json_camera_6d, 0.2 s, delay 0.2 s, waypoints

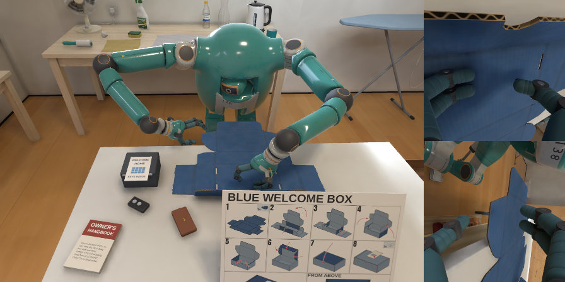R -61 -30 1143, 77 14 63, 49 -76 -43, 70, tips 0 -44 144, 12 43 145, -12 43 145. L 125 153 934, -44 67 60, -89 -37 -25, 48, tips 0 33 130, 12 -32 130, -12 -32 130. Base. Camera 734, 1 -77 -64
{"right": {"position": [-0.061, -0.030, 1.143], "rotation": [-0.420, -0.632, 0.652, 0.486, -0.763, -0.426], "gripper": 0.070, "thumb": [0.000, -0.044, 0.144], "index": [0.012, 0.043, 0.145], "middle": [-0.012, 0.043, 0.145]}, "left": {"position": [0.125, 0.153, 0.934], "rotation": [-0.059, 0.646, -0.761, -0.894, -0.374, -0.248], "gripper": 0.048, "thumb": [0.000, 0.033, 0.130], "index": [0.012, -0.032, 0.130], "middle": [-0.012, -0.032, 0.130]}, "base": [0.000, 0.000, 0.000]}

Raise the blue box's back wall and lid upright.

{"right": {"position": [-0.060, -0.023, 1.150], "rotation": [-0.419, -0.633, 0.650, 0.490, -0.761, -0.425], "gripper": 0.070, "thumb": [0.000, -0.043, 0.144], "index": [0.012, 0.043, 0.145], "middle": [-0.012, 0.043, 0.145]}, "left": {"position": [0.125, 0.155, 0.937], "rotation": [-0.061, 0.643, -0.763, -0.893, -0.376, -0.246], "gripper": 0.049, "thumb": [0.000, 0.033, 0.130], "index": [0.012, -0.032, 0.130], "middle": [-0.012, -0.032, 0.130]}, "base": [0.000, 0.000, 0.000]}
